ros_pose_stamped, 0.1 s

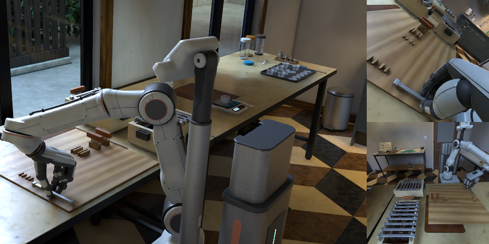R 498 119 33, 0 0 -100, -2 -100 0, 5, tips 21 53 177, 34 78 178, 9 79 178, -14 57 83, -30 58 75. Base. Camera -575 1061 867, 49 -79 -38, -83 -55 8
pose: {position: {x: 0.4977, y: 0.1185, z: 0.0332}, orientation: {x: -1.000, y: 0.012, z: 0.001, w: 0.000}}
gripper: {position: 0.0047}
thumb: {thumb_x: 0.0209, thumb_y: 0.0526, thumb_z: 0.1771}
index: {index_x: 0.0336, index_y: 0.0784, index_z: 0.1780}
middle: {middle_x: 0.0088, middle_y: 0.0787, middle_z: 0.1776}
ring: {ring_x: -0.0140, ring_y: 0.0574, ring_z: 0.0825}
little: {little_x: -0.0305, little_y: 0.0582, little_z: 0.0749}
base: {forward: 0.0000, left: 0.0000, turn_left: 0.000}

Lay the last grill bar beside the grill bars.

pose: {position: {x: 0.4983, y: 0.1061, z: 0.0554}, orientation: {x: -1.000, y: 0.012, z: 0.001, w: -0.001}}
gripper: {position: 0.0000}
thumb: {thumb_x: 0.0231, thumb_y: 0.0732, thumb_z: 0.1700}
index: {index_x: 0.0318, index_y: 0.0696, index_z: 0.1744}
middle: {middle_x: 0.0086, middle_y: 0.0706, middle_z: 0.1745}
ring: {ring_x: -0.0140, ring_y: 0.0583, ring_z: 0.0812}
little: {little_x: -0.0302, little_y: 0.0587, little_z: 0.0734}
base: {forward: 0.0000, left: -0.0002, turn_left: 0.000}
